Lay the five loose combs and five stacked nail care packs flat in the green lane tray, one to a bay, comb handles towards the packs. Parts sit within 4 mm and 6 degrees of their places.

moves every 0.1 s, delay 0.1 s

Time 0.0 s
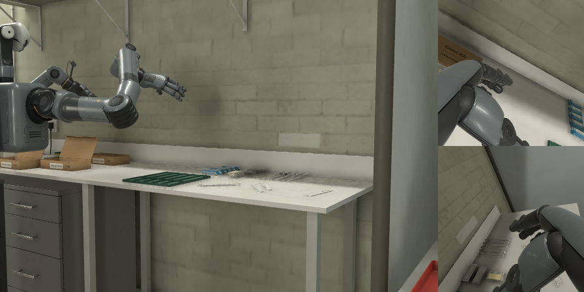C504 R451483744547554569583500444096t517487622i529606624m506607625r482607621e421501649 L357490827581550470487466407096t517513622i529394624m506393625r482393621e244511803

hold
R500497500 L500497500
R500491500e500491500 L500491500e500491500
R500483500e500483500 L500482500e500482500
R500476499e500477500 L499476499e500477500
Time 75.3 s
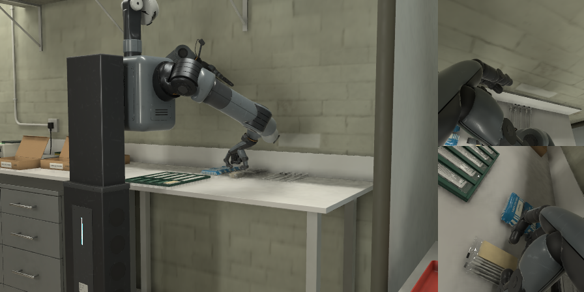C504 R519566779500600504426497568022t518520607i526573609m506544575r487540567e532507678 L507470786572550451465466413096t517513622i529394623m506393625r482393621e392491791

R500510499494499502500
R499509499
R499505499
hold
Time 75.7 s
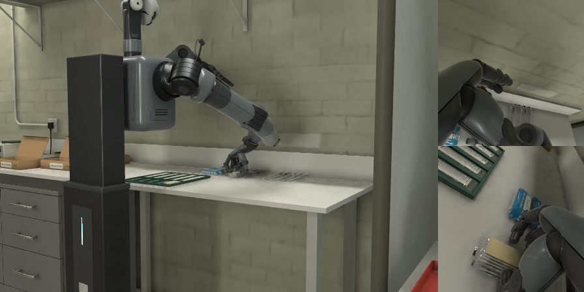C504 R519571779498600496426501567022t518520607i526573609m506544575r487540567e529507683 L507470786572550451465466413096t517513622i529394623m506393625r482393621e392491790

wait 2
Rt500503500i500498500
Rt500505500i500495500
hold
Ri500495500
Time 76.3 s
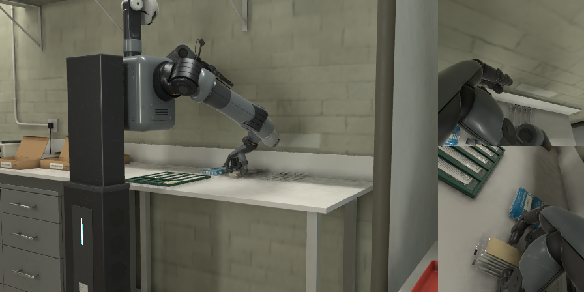C504 R519571779498600497426501567019t518522608i526571609m506544575r487540567e529507683 L507470786572550451465466413096t517513622i529394623m506393625r482393621e392491790

Rt500499500i500499500
Rt500502499i500496499m500500498r500500498
Rt501504498i500496498m500500497r500500497
Rt501506498i500495498
Rt501507498i500494498m500500497r500500497
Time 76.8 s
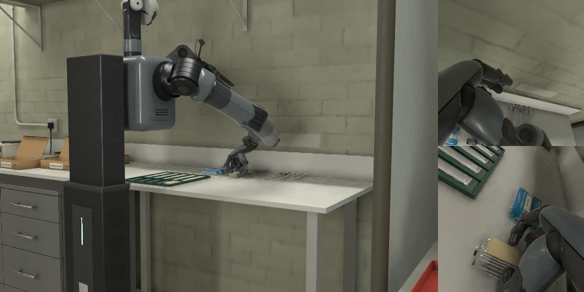C504 R519570779498600497426501567018t517523608i526569609m506544573r487540565e529507683 L507470786572550451465466413096t517513622i529394623m506393625r482393621e392491790

Ri499493497m500500497r500500497
Rt501508498m500500497
Ri500492497m500500497r500500497
hold
R500496500m500500497r500500497
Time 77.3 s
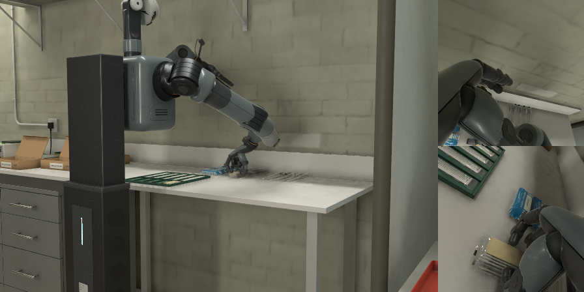C504 R519570779498600497426501567017t517523608i526569609m506544569r487540561e529507683 L507470786572550451465466413096t517513622i529394623m506393625r482393621e392491790

R499491499
R494487496m500500497r500501498
R486485492
R475486485
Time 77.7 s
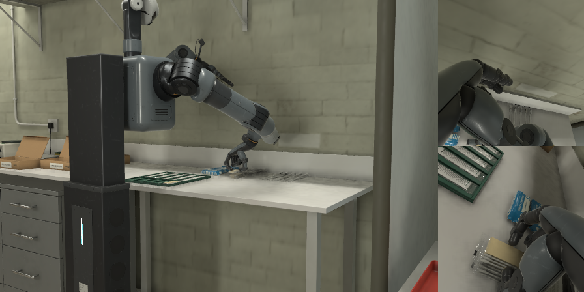C504 R518567778498600497426501567017t517523608i526569609m506544566r487540558e531506681 L507470786572550451465466413096t517513622i529394623m506393625r482393621e392491790

R465488479m500501498r500501499
R456492474
R452495472
R450498470
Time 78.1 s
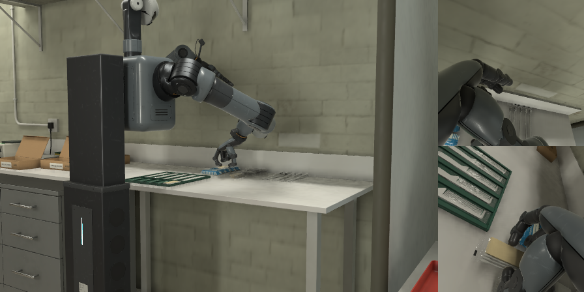C504 R504562770498600497426501567018t517523608i526569609m506545563r487542557e535506672 L507470786572550451464466413096t517513622i529394623m506393625r482393621e392491790

R450499470
R449500470500501501500
R450501471
R450503470
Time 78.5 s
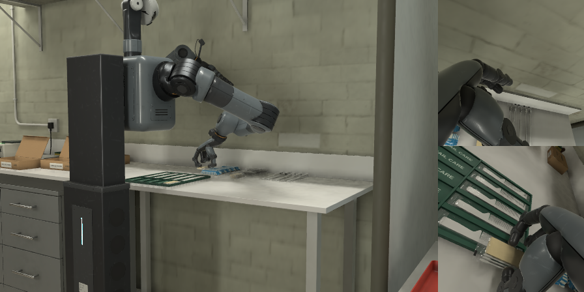C504 R480562755498600497427501568018t517523608i526569609m506545563r487542557e537506664 L507470786572550451464466413096t517513622i529394623m506393625r482393621e392491790

R451504471
R451506471
R453507472
R459507476
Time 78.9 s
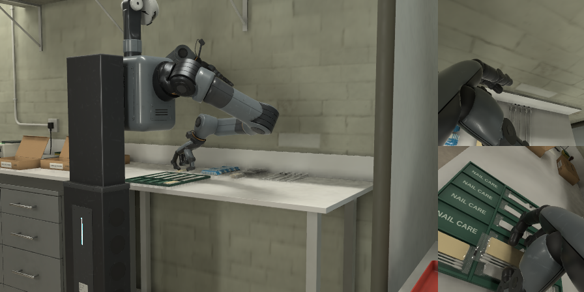C504 R461563744498600497427501568018t517523608i526569609m506545563r487542557e536508664 L507470786572550451464466413096t517513622i529394623m506393625r482393621e392491790

R465507480e486523498
R474507485e483528493
R483506489e484525491
R492504494e491513494
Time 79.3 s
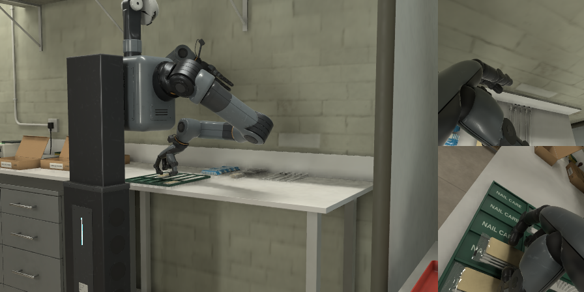C504 R446566735498600497427500568018t517523608i526569609m506545563r487542557e531517663 L507470786572550451464466413096t517513622i529394623m506393625r482393621e392491790

Re496504498
hold
R500500500
R500501500
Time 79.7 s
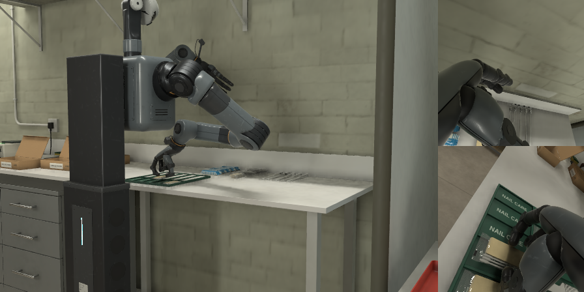C504 R444567734498600497426500568018t517523608i526569609m506545563r487542557e529521661 L507470786572550451465466413096t517513622i529394623m506393625r482393621e392491790

R500504500e497504498
R500508500e494508495
R500510500e493510493
R500510500e493509494
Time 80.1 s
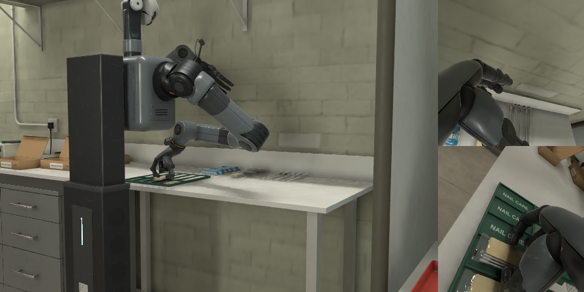C504 R444569734498600497426500568018t517523608i526569609m506545563r487542557e527522660 L507470786572550451465466413096t517513622i529394623m506393625r482393621e392491790

R500506500e495506496
hold
hold
Rt501506498i499494498r500501500
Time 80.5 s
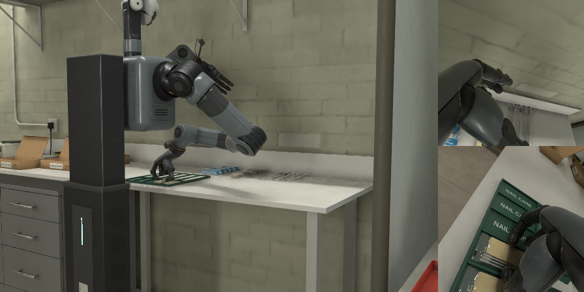C504 R444571734498600497426500568018t517523608i526569609m506545563r487542557e526525658 L507470786572550451465466413096t517513622i529394623m506393625r482393621e392491791

Rt500502499i500498499e498503498
Rt500499500i500501500r500499500e495505496
Rt500498500r500499500
Rt500497500i500502500
Ri500503500
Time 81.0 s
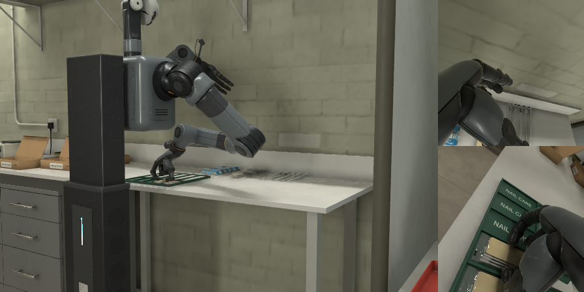C504 R444572734498600497426500568019t517522608i526569609m506545563r487542557e524526657 L507470786572550451465466413096t517513622i529394623m506393625r482393621e392491790

Rt500498500
Rt500498501i500503501
R500500500
R500496500e498503499
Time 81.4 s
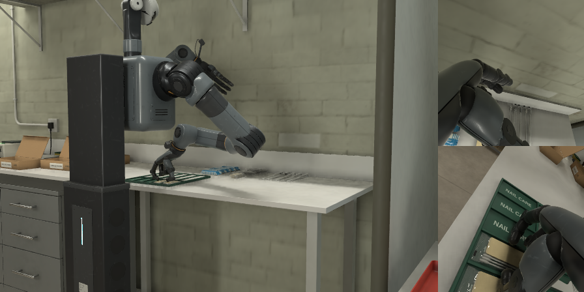C504 R444572734498600497426500568022t517520608i526572608m506545563r487542557e524526657 L507470786572550451465466413096t517513622i529394623m506393625r482393621e392491790

R500492500e496505496
R503488502504500501500m500499503r500499503e494507488
R507486504509500502500t500501500m500500506r500499505e495506480
R515487507514500502500t500501499m500500506r500499507e501501474
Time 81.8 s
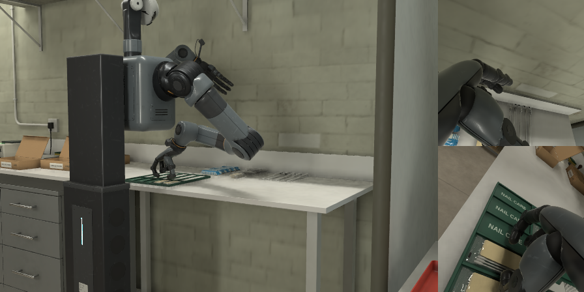C504 R446567735496600503427495568023t517519608i526573609m506544566r487541559e522529653 L507470786572550451465466413096t517513622i529394623m506393625r482393621e392491790

R522489511519499502500m500500506r500499506
R527491515522499502500m500500505r500500505
R531492518524500501500m500499505
R537493521525501499500
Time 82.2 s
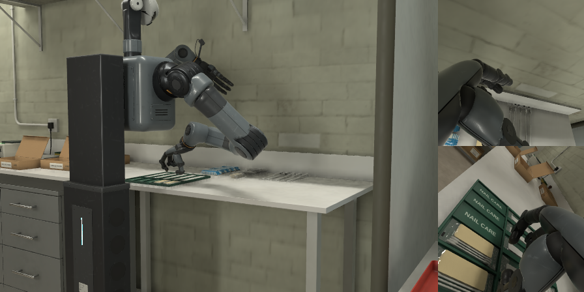C504 R455563741494596529426476563023t517520607i526573609m506544572r487540566e525526643 L507470786572550451464466413096t517513622i529394623m506393625r482393621e392491790

R541494524524501497500m500500502e513481485
R546495527520502495500
R550496530515502493500
R551497531509503492500
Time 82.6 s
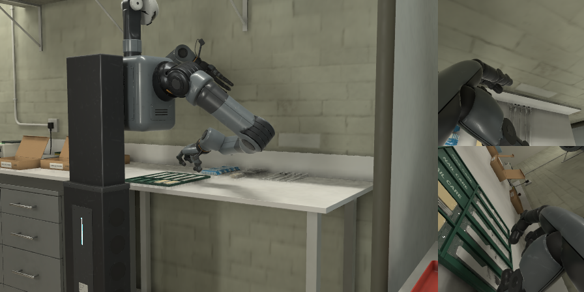C504 R473560753499582557426461555022t517520607i526573609m506544575r487540566e530519636 L507470786572550451465466413096t517513622i529394623m506393625r482393621e392491790

R551498532503503492500
R550498532496503493500
R550498532490503494500
R550499531484502497500
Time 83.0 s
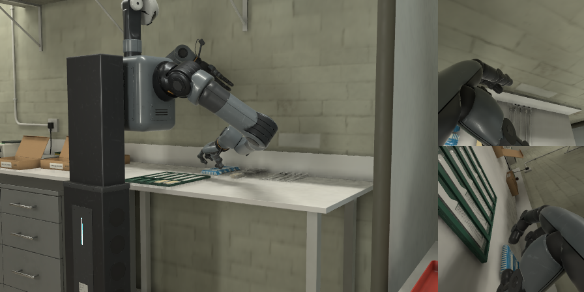C504 R495559766510582557424469557022t517520607i526573609m506544575r487540566e533516643 L507470786572550451465466413096t517513622i529394623m506393625r482393621e392491790

R548501530480502500500
R541501526481501502500
R533501521484501503500
R525502515487501502500
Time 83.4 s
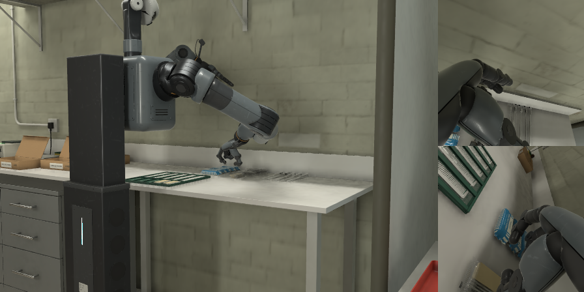C504 R514560778510594533425485564022t517520607i526573609m506544575r487540566e536510661 L507470786572550451465466413096t517513622i529394623m506393625r482393621e392491790

R518502510491500502500
R509501505495500501500
R503500502
hold
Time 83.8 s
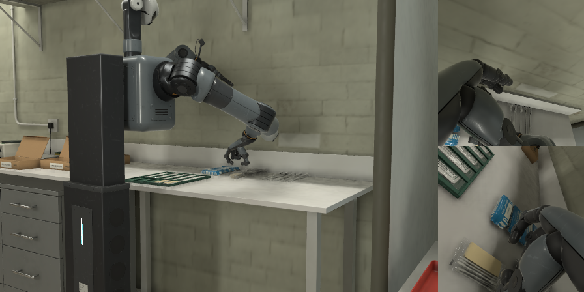C504 R520561781507597522425491566022t517520607i526573609m506544575r487540566e535507672 L507470786572550451465466413096t517513622i529394623m506393625r482393621e392491790

hold
R500503499498500501500
R500506499496501501500
R499508499494501502500
R498509498492501503500
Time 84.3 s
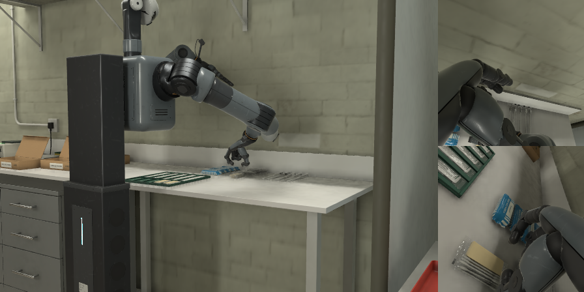C504 R521563781506598518426492567022t517520607i526573609m506544575r487540566e534506674 L507470786572550451465466413096t517513622i529394623m506393625r482393621e392491790

R499511497490501504500
R500511497489502504500
R499512497490502504500
R499511498492501504500
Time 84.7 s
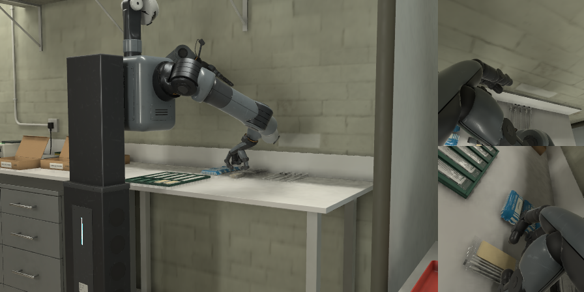C504 R520567779501600505427497569022t517520607i526573609m506544575r487540566e533506678 L507470786572550451465466413096t517513622i529394623m506393625r482393621e392491790

R500510499495501502500
R500509499497500501500
R500505499499500500500
hold
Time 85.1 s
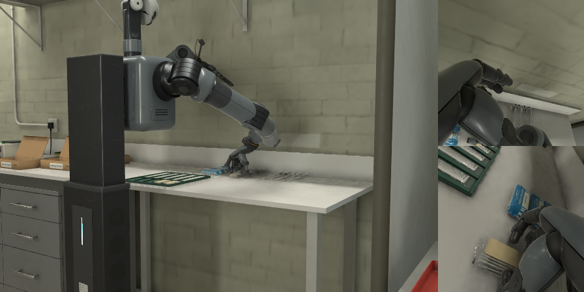C504 R520572778497600496428501569022t517520607i526573609m506544575r487540566e530507682 L507470786572550451465466413096t517513622i529394623m506393625r482393621e392491791

R500500500
hold
Rt500502500i500497499
Rt500505500i499495499
hold
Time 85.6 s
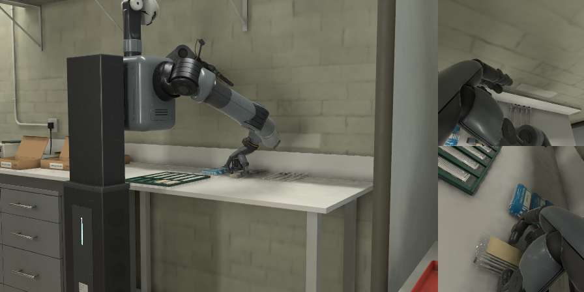C504 R520572779498600497428501570021t517521607i526572609m506544575r487540566e530507682 L507470786572550451465466413096t517513622i529394623m506393625r482393621e392491790

Ri499495500
Rt500499500i500499500
Rt501502499i500496499m500500498r500500499
Rt501503498m500500497r500500497
Rt501506498i500495498
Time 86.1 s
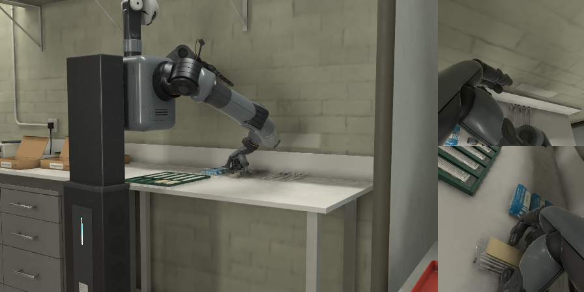C504 R520572779498600497428501570018t517522608i526569609m506544574r487540566e530507682 L507470786572550451465466413096t517513622i529394623m506393625r482393621e392491790

Ri500494498m500500497r500500497
Rt501506499i500493498m500500497r500500497
Rt501507498i500492497m500500497
Rt501508498m500500497r500500497
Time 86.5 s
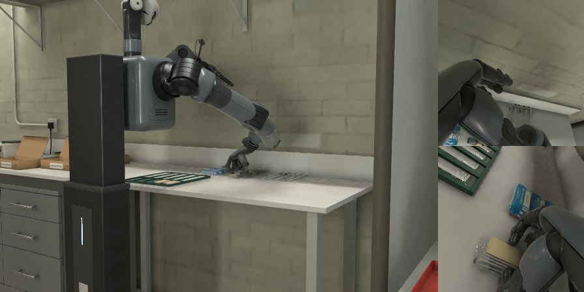C504 R520572779497600497428501570018t517523608i526569609m506544570r487540562e530507682 L507470786572550451465466413096t517513622i529394623m506393625r482393621e392491790

R500500500
R500496500m500500497r500501497
R499491499
R492486496m500500497r500501498
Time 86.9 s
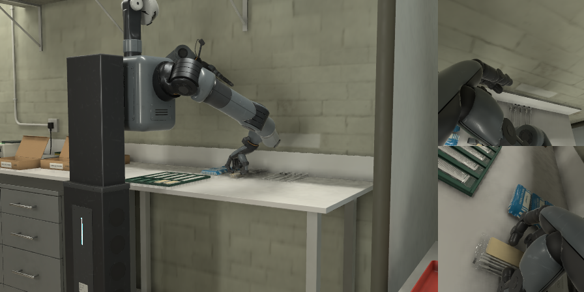C504 R520571778498600496428501570018t517523608i526569609m506544567r487541559e530506682 L507470786572550451465466413096t517513622i529394623m506393625r482393621e392491790

R483483492
R469485486
R458488482m500501498r500501499
R450492478
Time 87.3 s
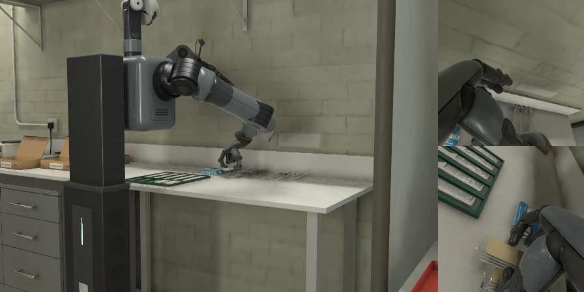C504 R510564774498600497428501570018t517523608i526569609m506544564r487542557e534504677 L507470786572550451464466413096t517513622i529394623m506393625r482393621e392491790

R446495476
R444497475500499501500
R444498475
R444500475
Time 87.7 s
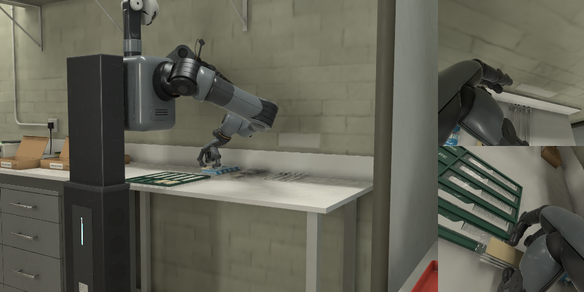C504 R487562764498600497428501569018t517523608i526569609m506545563r486543557e537504671 L507470786572550451464466413096t517513622i529394623m506393625r482393621e392491790

R444501475499499500500
R444501475
R444503476500499500500
R444504476
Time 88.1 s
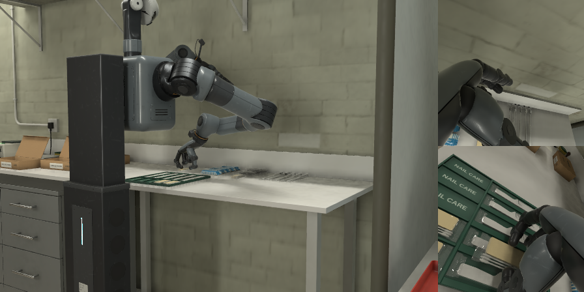C504 R463563753498600496427501569018t517523608i526569609m506545563r486543557e537504671 L507470786572550451464466413096t517513622i529394623m506393625r482393621e392491790

R446506476500499501500e484523508
R452507478e473545495
R460507482e465554486
R471506487e469541487
